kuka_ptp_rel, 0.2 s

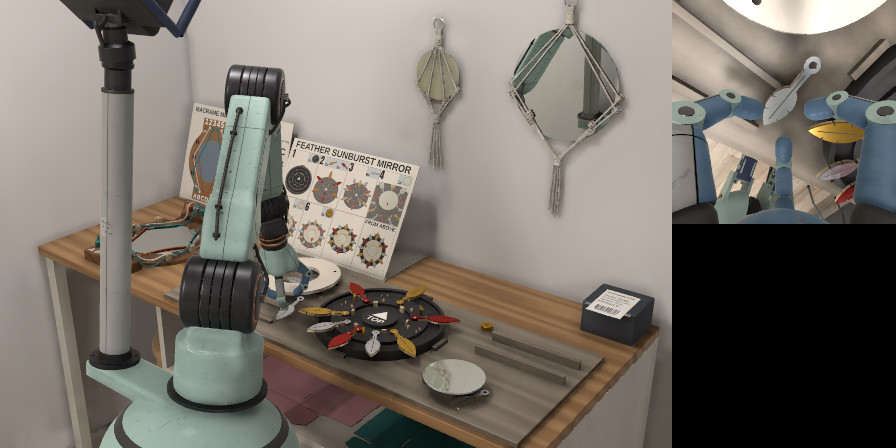R joints -35 33 111 -29 24 141, 396 266 52, 17 -2 -99, 17 -98 5, 42, tips 0 -29 133, 25 15 133, -25 14 133. Torso joints 259. Base. Camera -857 -932 950, 71 59 -38, 64 -77 -2

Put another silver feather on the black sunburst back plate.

PTP_REL {A1 0.01, A2 0.35, A3 -0.30, A4 -0.04, A5 -0.02, A6 0.03}
GRIP(42.2)
